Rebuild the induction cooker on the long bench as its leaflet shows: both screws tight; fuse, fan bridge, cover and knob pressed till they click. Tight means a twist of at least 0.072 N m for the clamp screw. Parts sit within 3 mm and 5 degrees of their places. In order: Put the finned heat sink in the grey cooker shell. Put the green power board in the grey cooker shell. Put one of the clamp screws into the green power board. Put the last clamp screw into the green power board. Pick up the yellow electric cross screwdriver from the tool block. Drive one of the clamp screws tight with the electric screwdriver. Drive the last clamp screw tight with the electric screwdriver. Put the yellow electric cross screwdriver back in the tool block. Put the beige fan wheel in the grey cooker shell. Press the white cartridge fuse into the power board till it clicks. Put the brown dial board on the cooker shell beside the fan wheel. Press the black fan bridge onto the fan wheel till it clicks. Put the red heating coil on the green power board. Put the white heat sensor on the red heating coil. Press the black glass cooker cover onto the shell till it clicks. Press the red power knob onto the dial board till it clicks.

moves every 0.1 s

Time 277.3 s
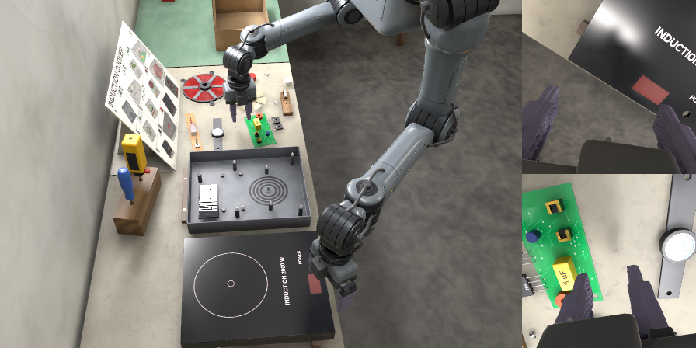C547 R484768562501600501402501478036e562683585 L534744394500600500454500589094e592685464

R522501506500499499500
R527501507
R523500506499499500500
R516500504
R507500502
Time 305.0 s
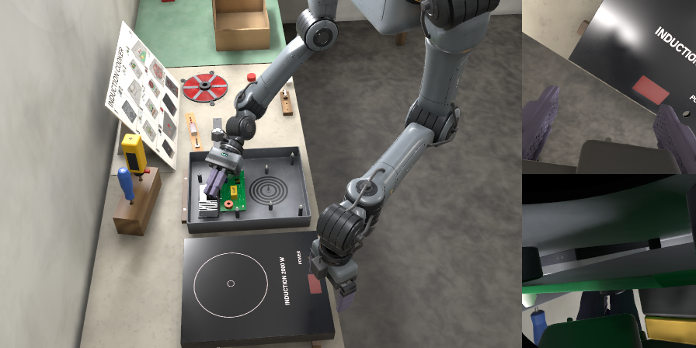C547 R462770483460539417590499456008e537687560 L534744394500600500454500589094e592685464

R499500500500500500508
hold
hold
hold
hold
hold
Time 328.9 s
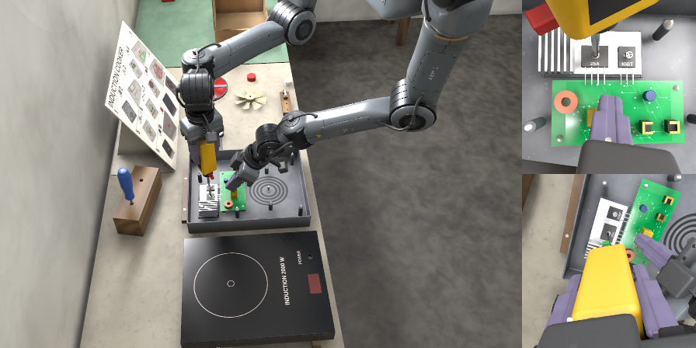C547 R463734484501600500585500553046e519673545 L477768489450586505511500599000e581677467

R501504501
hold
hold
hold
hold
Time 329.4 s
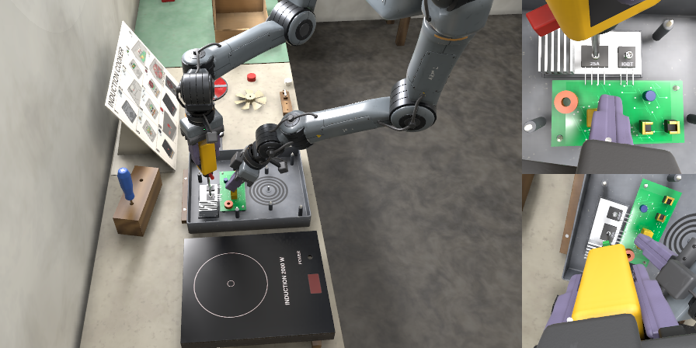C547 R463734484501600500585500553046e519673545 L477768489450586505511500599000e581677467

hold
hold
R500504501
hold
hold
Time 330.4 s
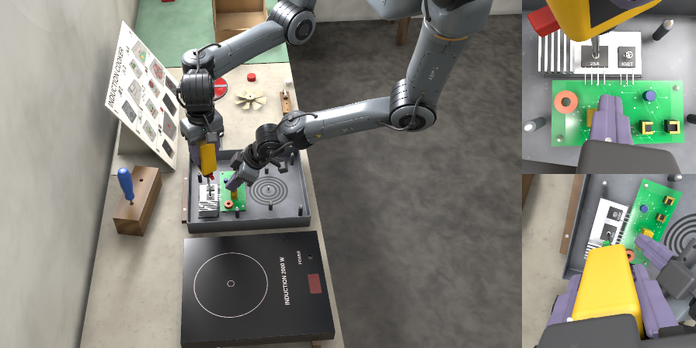C547 R463734485501600500585500553046e519673546 L477768489450586505511500599000e581677467

hold
R501504501
hold
hold
hold
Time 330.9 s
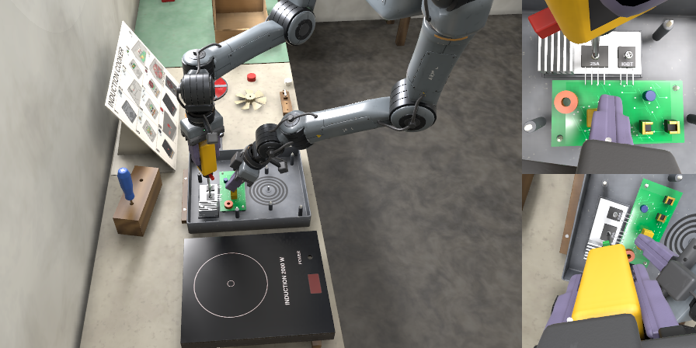C547 R463735484500600500585500553046e519674546 L477768489450586505511500599000e581677467

R500504501
hold
hold
hold
hold
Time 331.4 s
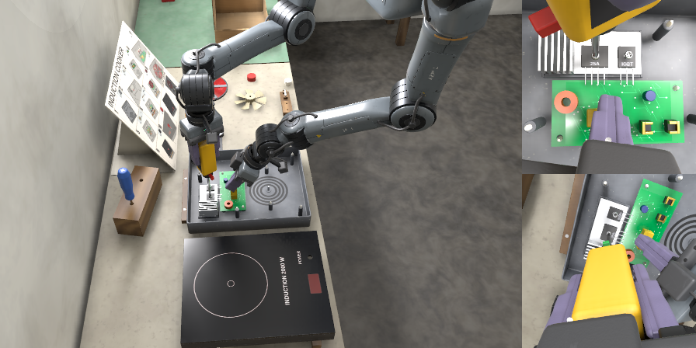C547 R463735484501600500585500553046e519673546 L477768489450586505511500599000e581677467

hold
hold
hold
hold
hold
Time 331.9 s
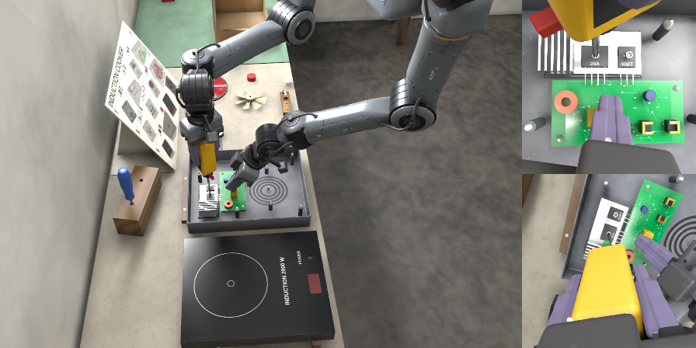C547 R463735485501600499584500555046e519673546 L477768489450586505511500599000e581677467

hold
R501503500
hold
hold
R501504500
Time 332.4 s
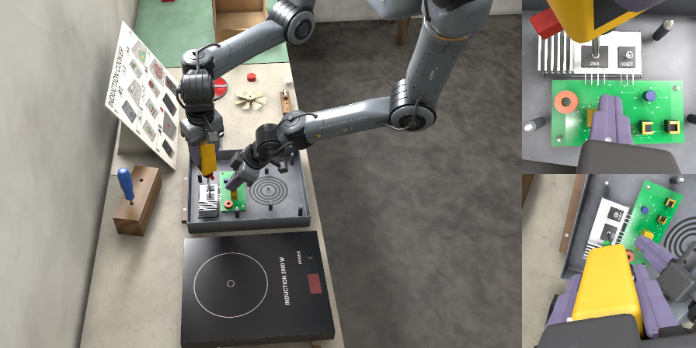C547 R463735485500600500583500555046e519673546 L477768489450586505511500599000e581677467

hold
hold
hold
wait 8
R501503501500501500500
R500501501500499500500
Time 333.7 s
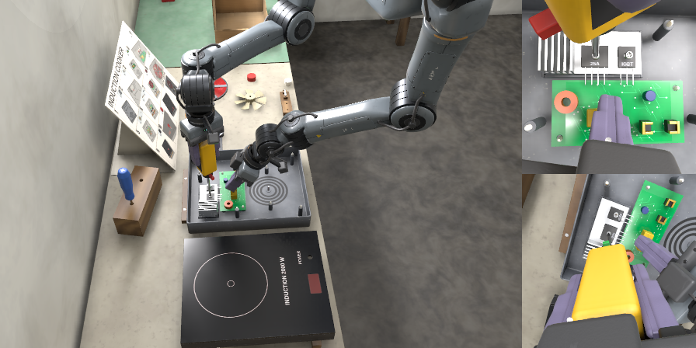C547 R463735484500600500583500556046e518673546 L476768489450586505511500599000e581677467

R500499501500497500500
R500497501500496500500e504501501
R500495500500497500500e505501499
R500494500
hold
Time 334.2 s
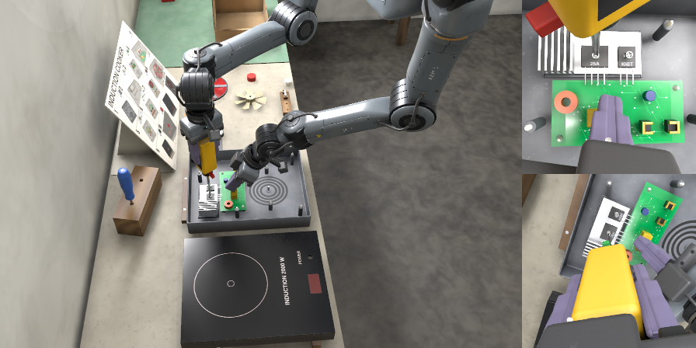C547 R463733484500600500580500559046e520674545 L476768489450586505511500599000e580677467

hold
hold
hold
R500495501
R500492503
R500494511
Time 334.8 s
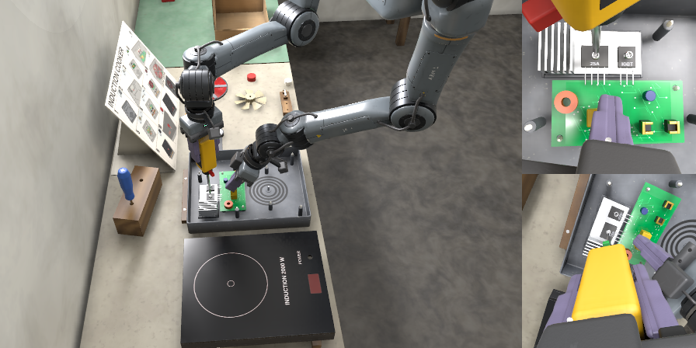C547 R463731485500600500580500559046e521674544 L476768489450586505511500599000e580677467

R499498520
R499501521
R499502517
R500501510500500501500
hold
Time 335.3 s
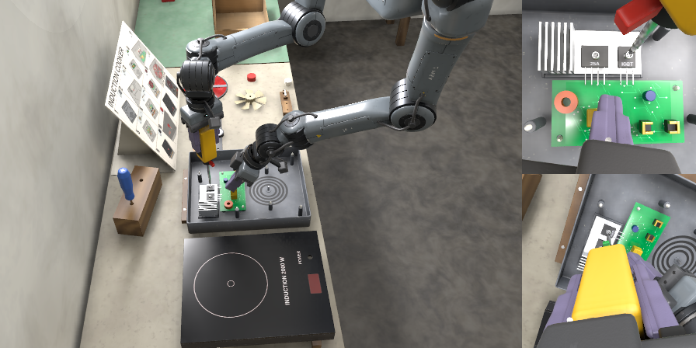C547 R462731494500600500580500559046e526675548 L476768489450586505511500599000e580677467

hold
hold
R500500500
R500502500500500499500
R499505500
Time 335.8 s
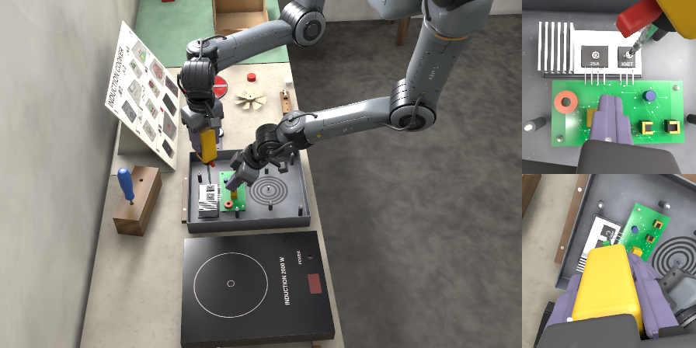C547 R462732494500600500580500559046e526675548 L476768489450586505511500599000e580677467

R499506499
R500505500
R501504500
hold
hold
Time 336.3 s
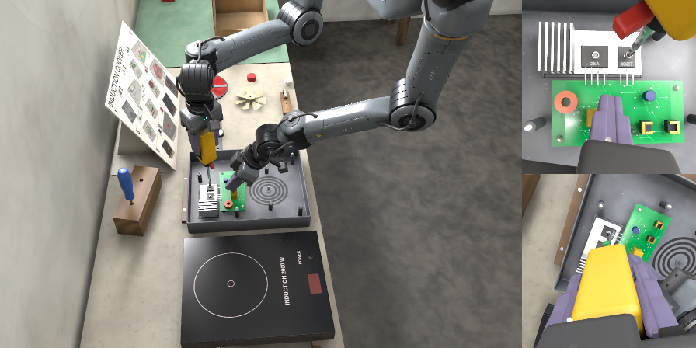C547 R462733493501600500580499559046e524675548 L476768489450586505511500599000e580677467

hold
hold
hold
hold
hold
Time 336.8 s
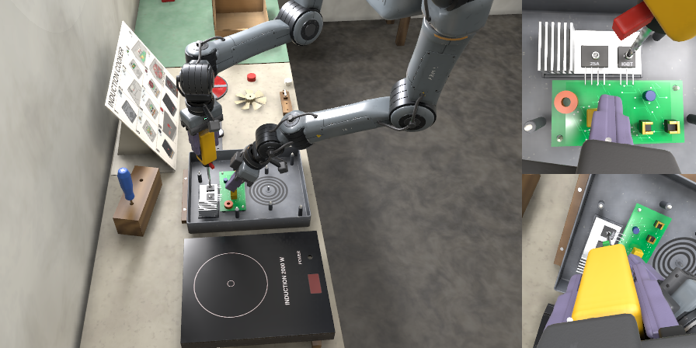C547 R462733493501600500580499560046e524675548 L476768489450586505511500599000e580677467

hold
R501504501
hold
hold
hold
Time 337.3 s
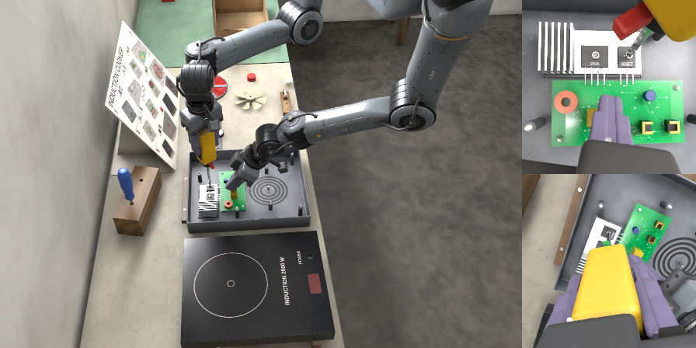C547 R462734493501600500580499559046e524675548 L476768489450586505511500599000e580677467

hold
hold
hold
hold
hold
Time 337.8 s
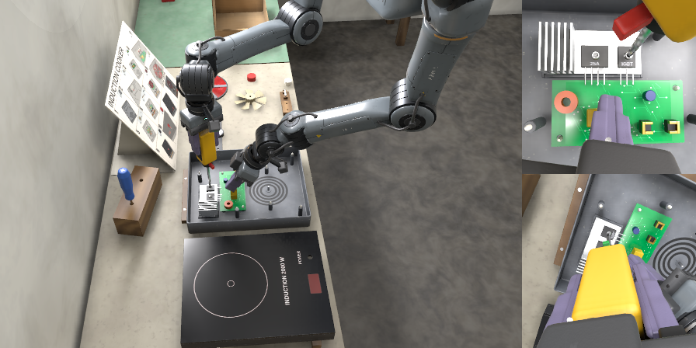C547 R462734493501600500580499560046e524675549 L476768489450586505511500599000e580677467

R501504500
hold
hold
hold
hold
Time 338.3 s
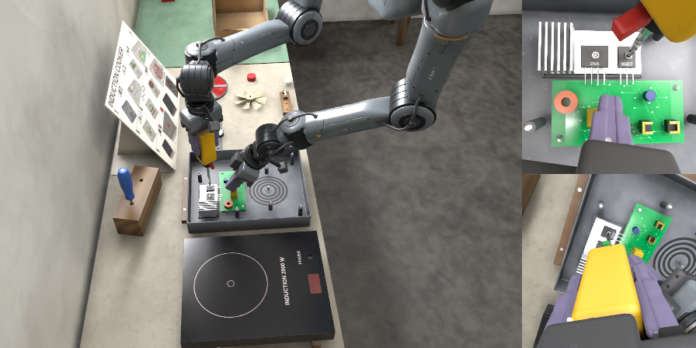C547 R462734493501600501580499560046e524675549 L476768489450586505511500599000e580677467

hold
R501504501
hold
hold
hold
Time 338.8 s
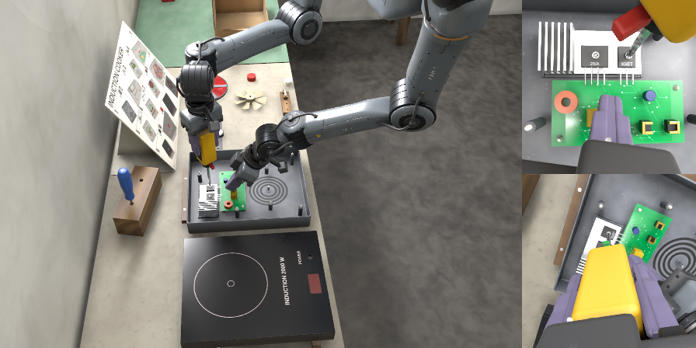C547 R462734493501600500580499560046e524675549 L476768489450586505511500599000e580677467

hold
hold
R501504501
hold
hold
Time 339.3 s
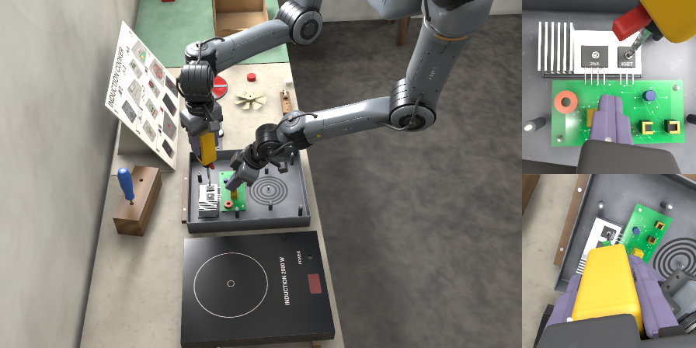C547 R462734493501600500580499560046e524675549 L476768489450586505511500599000e580677467

hold
hold
R501504500
hold
R501504501
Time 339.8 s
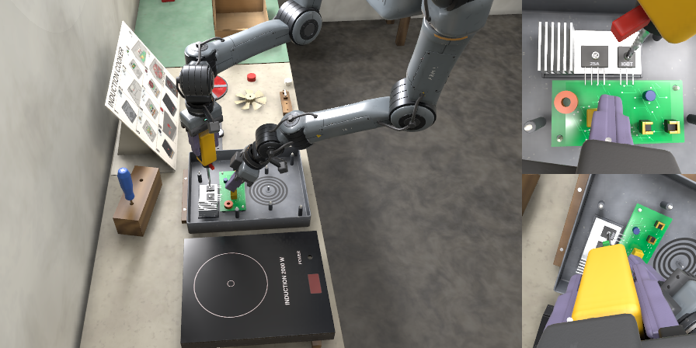C547 R462734493501600501580499560046e523675549 L476768489450586505511500599000e580677467

hold
hold
hold
R501504501
hold
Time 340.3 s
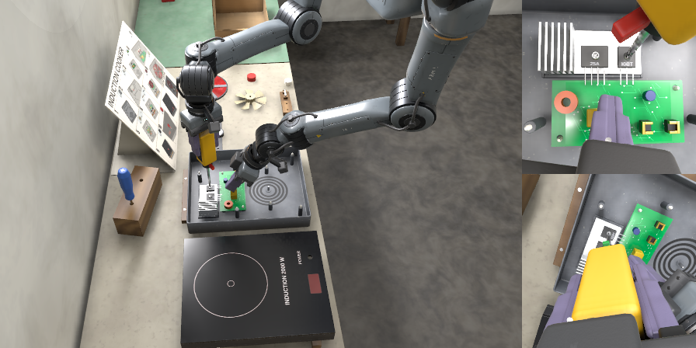C547 R462735493501600500580499560046e524675549 L476768489450586505511500599000e580677467

hold
hold
hold
hold
hold
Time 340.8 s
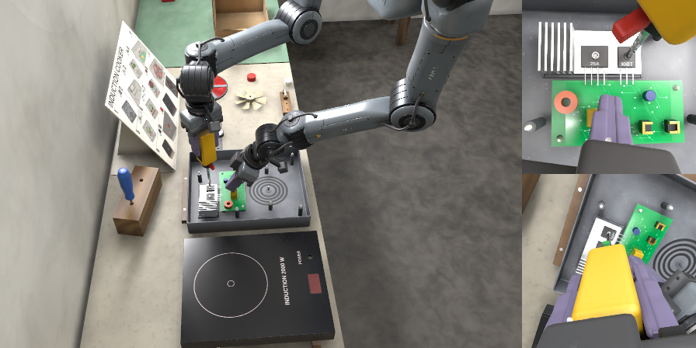C547 R462735493501600500580499560046e524675549 L476768489450586505511500599000e580677467

hold
hold
R502503500
hold
R501504500
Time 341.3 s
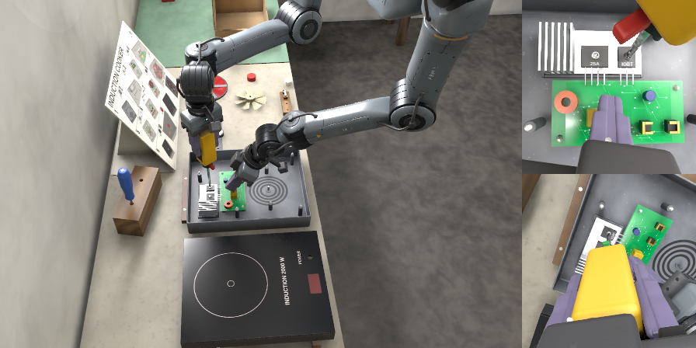C547 R462735493501600500579499561046e523675549 L476768489450586505511500599000e581677467

hold
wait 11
R501504501
hold
hold
R501503500499500500500
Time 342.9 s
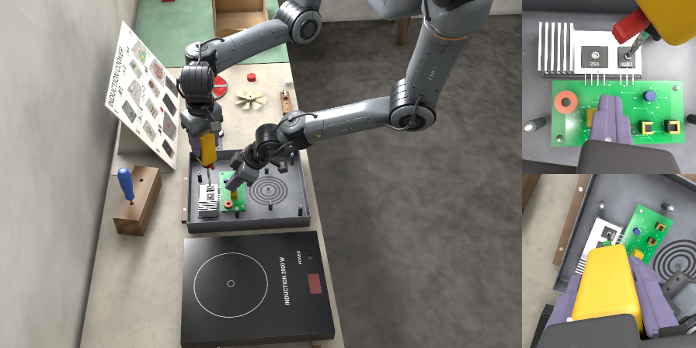C547 R462735493501600500579499561046e523675549 L476768489450586505511500599000e580677467

R501501500500498500500
R501499500500497500500
R500497500500496500500
R500495500500497499500
R499494500
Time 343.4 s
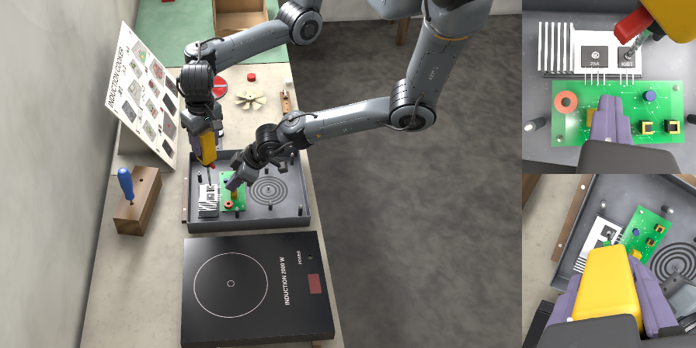C547 R462733493501600500576499565046e524675548 L476768489450586505511500599000e580677467

hold
hold
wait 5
Le498501495
L501504500e496504482
Le492505471
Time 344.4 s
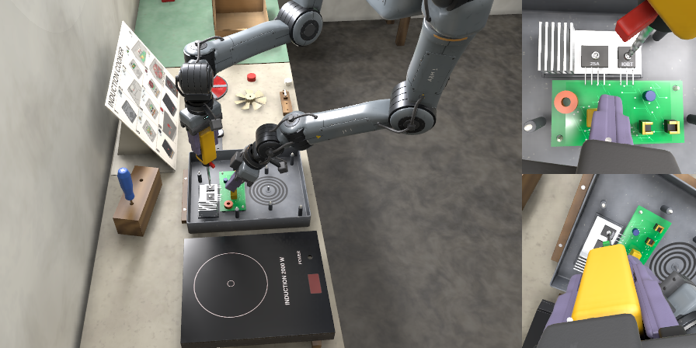C547 R462733493501600500576499565046e524675547 L476768489450586505511500599000e580678463

Le489504466
Le486502466
Le484500468
Le482499470
Le480498471
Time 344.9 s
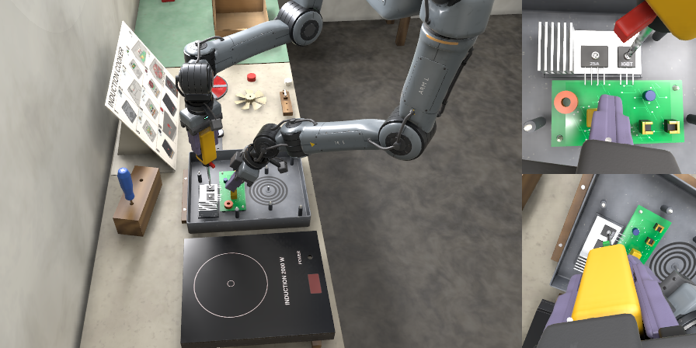C547 R462733493501600500576499565046e524675547 L476768489450586506511500599000e573679446

Le479496473
Le477494475
Le475492477
Le474491480
Le474490483
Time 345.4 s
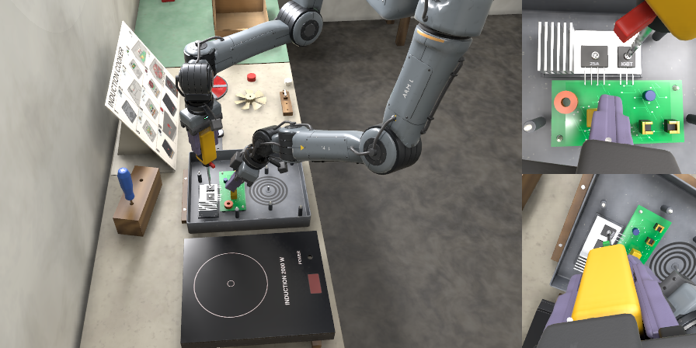C547 R462733493501600500576499565046e524675547 L476768489450586506511500599000e560675432

Le482493489
Re505502505
hold
R501499500e507503507
Re508504508
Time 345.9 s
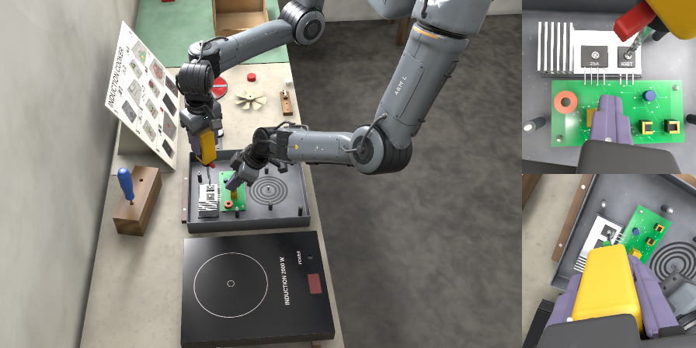C547 R462733493501600500576499565046e526676549 L476768489450586506511500599000e556673429

hold
R500499500500500501500e504503506
R499493500e505502503 L502499498
R499485501500499500500 L504492496
R488480498500495500500 L511485485500497498500
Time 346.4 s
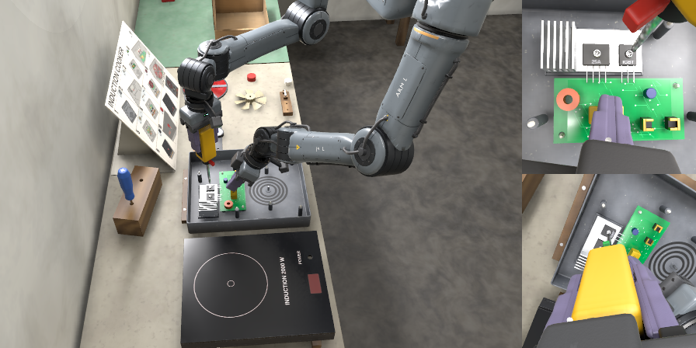C547 R462730493501600500575499566046e529677551 L477767488450587506511500599000e557673427

R474481497500489500500 L522482471501494495500
R460485497500483500500 L528482462501493494500e528493463
R453490497499479500500 L530482460501493494500e529490464
R449492497499478500500 L529482461501493493500e532489468
R448493497500478500500 L530483461502493493500e534488472
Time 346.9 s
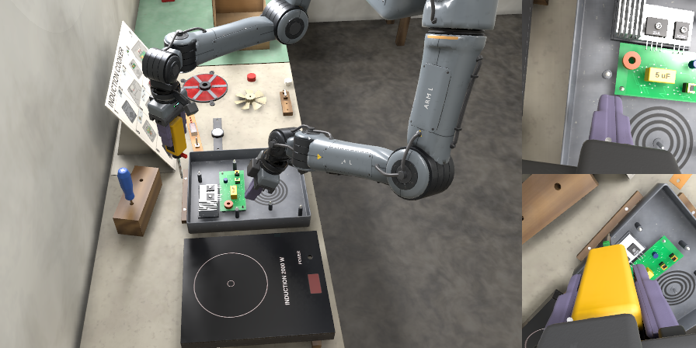C547 R441723492501600500550500587046e511670542 L492757469460592502499497600000e572669409

R448493498500478501500 L531483460502493493500e534487474
R450493497499478501500 L531482460501493493500
R460494498499482500500 L531482460501492494500
R471495499500488500500 L531483460501492494500
R485498499500493501500 L531483460501493493500
